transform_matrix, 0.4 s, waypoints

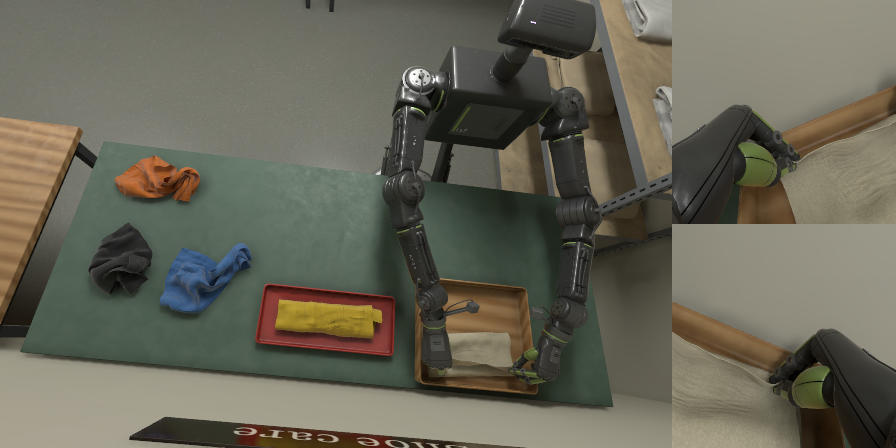R 787 -60 38, 33 33 -88, 94 -1 35, 0, tips 14 43 125, 24 49 125, 6 52 126, -10 43 56, -22 42 51. L 789 148 49, 33 -36 -87, -93 1 -36, 0, tips 15 -42 125, 24 -47 125, 6 -50 127, -10 -43 56, -22 -42 51. Base. Camera 752 -448 1005, -34 5 -94, -9 99 8
right matrix: -0.107 0.937 0.334 0.787 0.943 -0.012 0.334 -0.060 0.316 0.350 -0.882 0.038; gripper: 0.000; thumb: 0.014 0.043 0.125; index: 0.024 0.049 0.125; middle: 0.006 0.052 0.126; ring: -0.010 0.043 0.056; little: -0.022 0.042 0.051
left matrix: -0.138 -0.932 0.335 0.789 -0.934 0.009 -0.358 0.148 0.331 -0.362 -0.872 0.049; gripper: 0.000; thumb: 0.015 -0.042 0.125; index: 0.024 -0.047 0.125; middle: 0.006 -0.050 0.127; ring: -0.010 -0.043 0.056; little: -0.022 -0.042 0.051
base: 0.000 0.000 0.000

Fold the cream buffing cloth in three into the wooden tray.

right matrix: -0.107 0.936 0.334 0.787 0.943 -0.012 0.334 -0.061 0.316 0.351 -0.881 0.043; gripper: 0.044; thumb: 0.016 0.014 0.124; index: 0.023 0.077 0.125; middle: 0.007 0.078 0.125; ring: -0.010 0.040 0.065; little: -0.022 0.039 0.057
left matrix: -0.138 -0.932 0.336 0.789 -0.934 0.010 -0.358 0.149 0.331 -0.363 -0.871 0.055; gripper: 0.043; thumb: 0.015 -0.014 0.124; index: 0.024 -0.074 0.126; middle: 0.006 -0.078 0.124; ring: -0.010 -0.040 0.063; little: -0.022 -0.039 0.056
